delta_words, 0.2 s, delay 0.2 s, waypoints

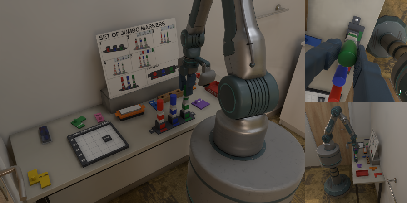R 146 632 985, 0 100 0, 54 0 -84, 27. Base. Camera 784, -1 57 82, 100 2 0

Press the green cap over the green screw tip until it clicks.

R down 11 tipaway 0 close 12 B500499500
